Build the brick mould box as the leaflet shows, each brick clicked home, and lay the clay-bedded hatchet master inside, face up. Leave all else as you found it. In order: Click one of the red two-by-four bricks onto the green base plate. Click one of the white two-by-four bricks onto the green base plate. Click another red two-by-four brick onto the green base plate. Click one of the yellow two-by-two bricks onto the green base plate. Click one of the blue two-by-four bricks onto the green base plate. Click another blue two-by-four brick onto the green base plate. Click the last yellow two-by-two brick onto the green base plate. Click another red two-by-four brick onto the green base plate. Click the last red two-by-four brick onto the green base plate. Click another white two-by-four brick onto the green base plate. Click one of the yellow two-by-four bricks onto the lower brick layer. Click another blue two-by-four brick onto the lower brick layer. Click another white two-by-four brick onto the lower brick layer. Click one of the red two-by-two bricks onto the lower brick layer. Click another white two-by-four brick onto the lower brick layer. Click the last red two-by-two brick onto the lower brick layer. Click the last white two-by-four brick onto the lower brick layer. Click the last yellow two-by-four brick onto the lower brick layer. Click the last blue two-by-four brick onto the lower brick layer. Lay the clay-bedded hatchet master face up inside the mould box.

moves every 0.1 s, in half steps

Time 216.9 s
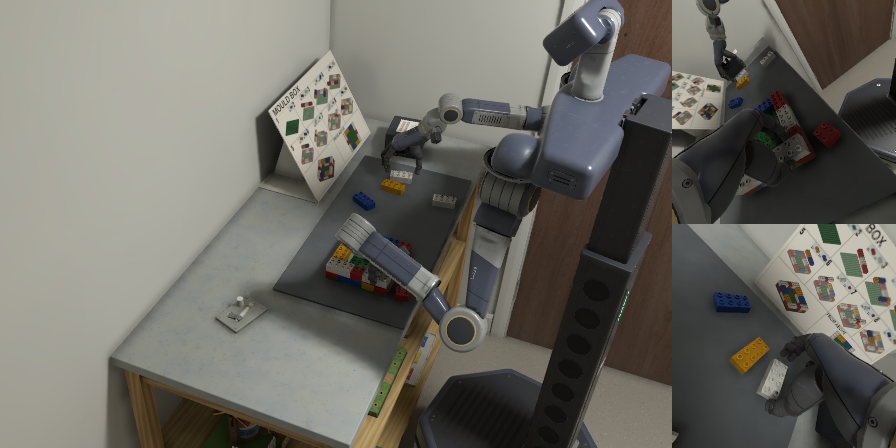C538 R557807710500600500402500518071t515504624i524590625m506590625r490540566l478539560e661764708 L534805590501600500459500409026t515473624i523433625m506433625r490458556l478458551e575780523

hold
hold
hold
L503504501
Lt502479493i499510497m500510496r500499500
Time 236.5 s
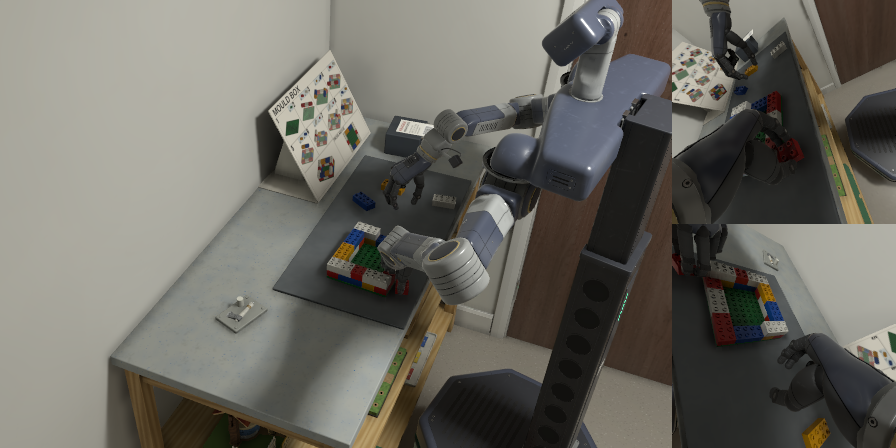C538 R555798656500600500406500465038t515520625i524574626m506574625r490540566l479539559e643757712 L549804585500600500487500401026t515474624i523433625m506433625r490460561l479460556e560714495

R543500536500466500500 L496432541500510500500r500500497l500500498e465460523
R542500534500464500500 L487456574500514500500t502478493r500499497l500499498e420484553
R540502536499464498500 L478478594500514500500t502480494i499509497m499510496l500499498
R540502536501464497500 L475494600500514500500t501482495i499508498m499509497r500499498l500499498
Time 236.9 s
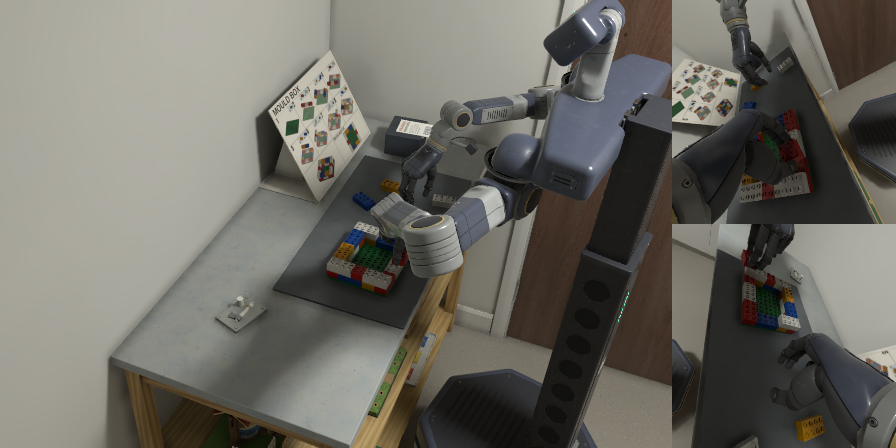C538 R565798664500600500419500441038t515520625i524574626m506574625r490540566l479539559e654752715 L546793599500600500478500403026t515474624i523433625m506433625r490459558l478459553e546709505

R544500533502464499500e534482508 L480500600500516500500t501481495m500510497l500499498
R545498532500464500500e533484507 L483500598500516500500i499509498r499499499
R545500532500464500500e530492502 L483502598501516502500t501478493i499511497m500512495
R544502533500464500500e522494500 L483506590501514502500t502476493m499513495r499498499
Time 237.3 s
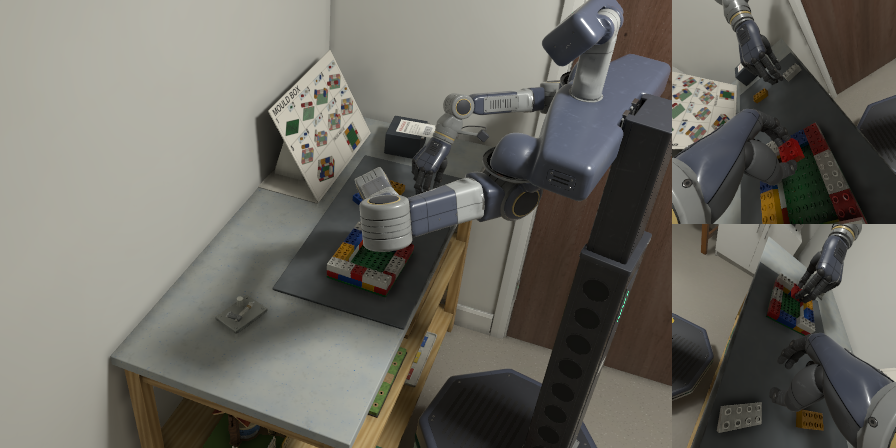C538 R574798671500600500438500422038t515520625i524574626m506574625r490540566l479539559e662749716 L541794621501600499466499406026t515474624i523433625m507433626r490458556l478458551e529714526

R541504533500464500500e517494501 L485516568501510502500t502475492i499512497
R540508531500466500500 L492524542500508500500
R538516528500466500500 L498522518t502479494i499510498m499511496
R533522524500466500500 L499516503t501483495i499508498m500509497
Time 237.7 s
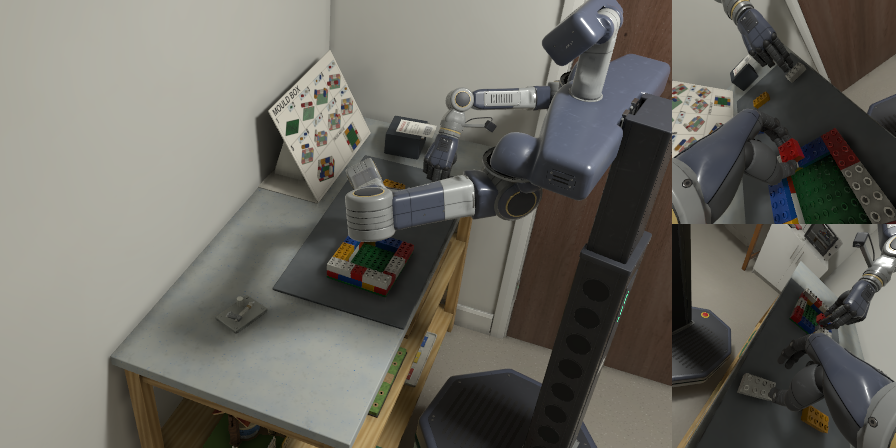C538 R583800679499600500461500408038t515520625i524574626m506574625r490540566l479539559e666749716 L539798632501600499460499408026t515474624i524433626m506433626r490457556l478458551e524719537

R522524514500474500500 L501510497503500501500
R512526507502482499500 Lt501483496
R506522501502490499500
R502516499 L502500499
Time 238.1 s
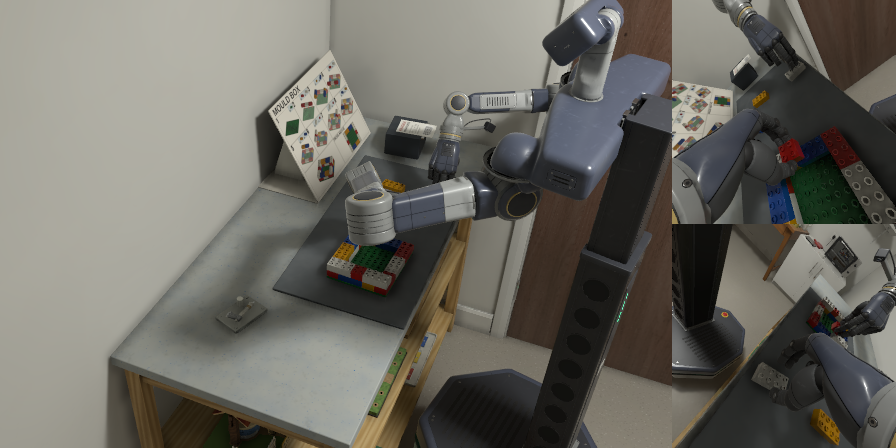C538 R586805681500600500475500403038t515520625i524574626m506574625r490540566l479539559e665750715 L539799632501600500460500408026t515475625i524433625m507433626r490457556l478458551e524721537

R501510497
R502506499
R502504499
hold
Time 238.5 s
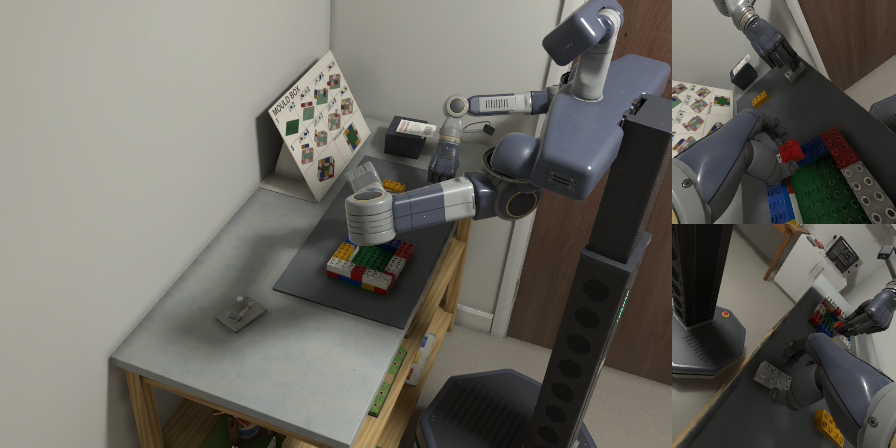C538 R586807681500600500475500403038t515520625i524574626m506574625r490540566l479539559e665751715 L539799632501600500460500408026t515474625i524433625m507433626r490457556l478458551e524721537

hold
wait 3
R499500498 L501498497
Re495494503
hold
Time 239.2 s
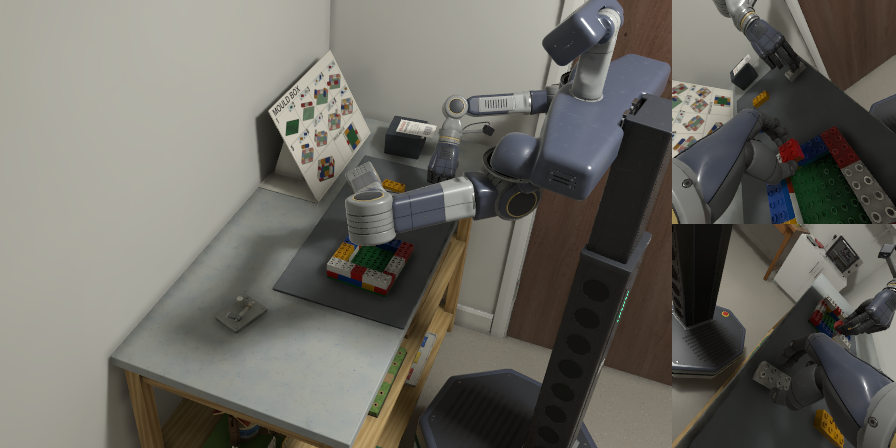C538 R586807681500600500475500403038t515520625i524574626m506574625r490540566l479539559e664751715 L539799632501600500460500408026t515474625i524433625m507433626r490457556l478458551e524721537

hold
hold
L508502497501502502500t502483496i499507498m499508497
L514504496501504502500e498492504
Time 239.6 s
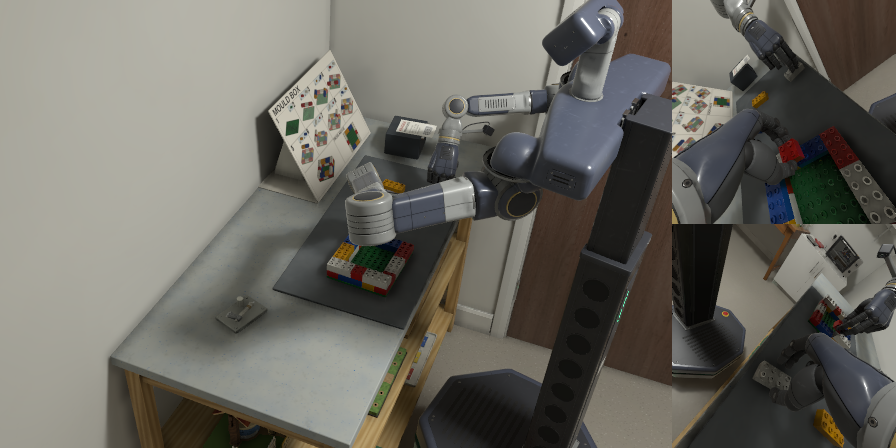C538 R586807681500600500475500403038t515520625i524574626m506574625r490540566l479539559e664750715 L539800632500600500459500409026t515474625i524433625m506433626r490457556l478458551e524721537

L509500496e499494506
L503498498e499500503
L502508499m500509497e499508503
L502518499
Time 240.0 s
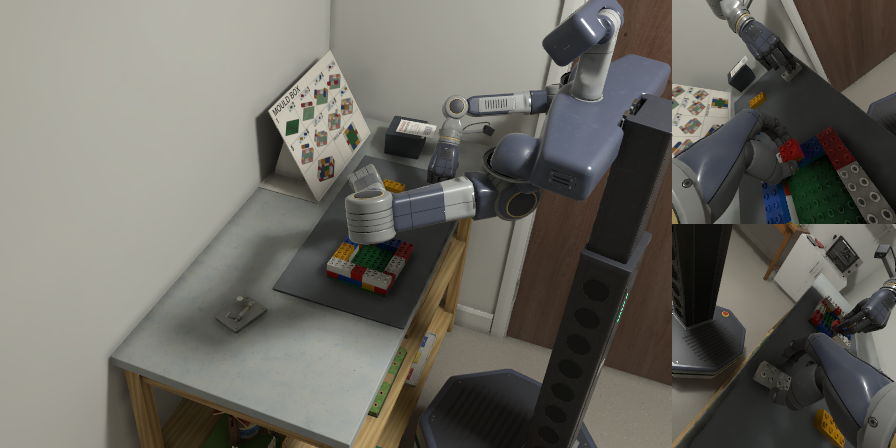C538 R586807681500600500475500403038t515520625i524574626m506574625r490540566l479539559e664751715 L540802632500600500458500409026t516474625i524433625m507433626r490457556l478458551e524721537

R502498499 L498518501
L498514501
L500510500
L500506500
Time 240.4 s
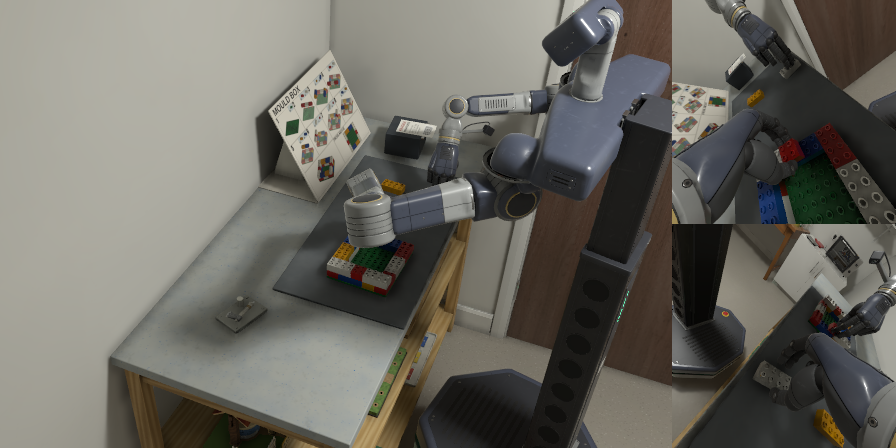C538 R586807681500600500475500403038t515520625i524574626m506574625r490540566l479539559e664751715 L540804632500600500458500409026t516474625i524433625m507433626r490457556l478458551e524723538

L502502503
L503500505
L499500496
L496500486t501480495i499509498m499510497
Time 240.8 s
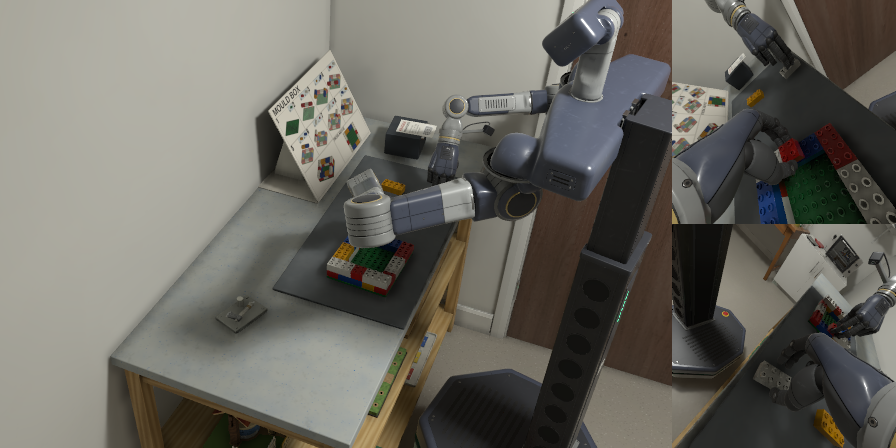C538 R586807681500600500475500403038t515520625i524574626m506574625r490540566l479539559e664751715 L540805632500600500458500409026t516474625i524433625m507433626r490457556l478458551e524724538

L499502491t502478493i499510497m499511496
L504504502
Lt502478493i498511497m499512495
L505502504t503474491i498511497m499512495
